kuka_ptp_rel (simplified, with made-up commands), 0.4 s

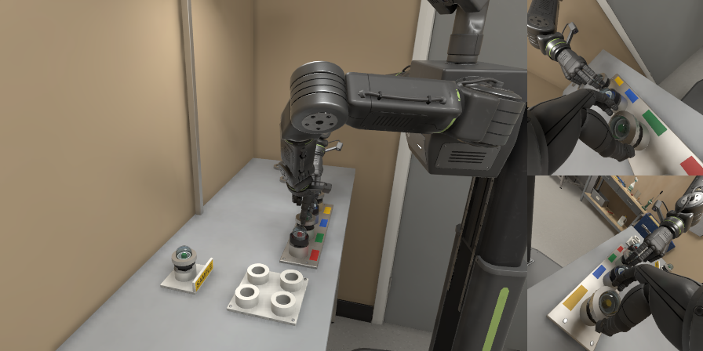R joints 67 72 -98 123 94 -40 -46, 355 -187 74, 0 0 -100, 8 100 0, 60, tips 13 3 105, 20 75 105, 5 75 105, -9 35 50, -19 34 46. L joints 101 19 -136 108 -57 13 134, 379 -15 72, 0 0 -100, 17 98 0, 61, tips 13 -2 104, 20 -76 105, 5 -75 105, -9 -35 51, -18 -34 46. Torso joints 806. Base. Camera 376 892 547, 13 -92 -37, -99 -14 1

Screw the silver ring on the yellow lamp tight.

R: PTP_REL {A1 -0.08, A2 -2.76, A3 1.27, A4 -3.67, A5 7.60, A6 -6.98, A7 -15.22}
R: GRIP(60.4)
R: SET_middle({middle_x 1.0, middle_y -0.2, middle_z 0.0})
R: SET_ring({ring_x 0.1, ring_y -0.2, ring_z 1.2})
R: SET_little({little_x 0.1, little_y 0.4, little_z 1.0})
L: PTP_REL {A1 6.69, A2 -7.48, A3 -9.44, A4 4.41, A5 27.25, A6 -16.55, A7 -11.37}
L: GRIP(60.0)
L: SET_ring({ring_x 0.1, ring_y 0.1, ring_z 1.8})
SET_torso({t1 0.9})
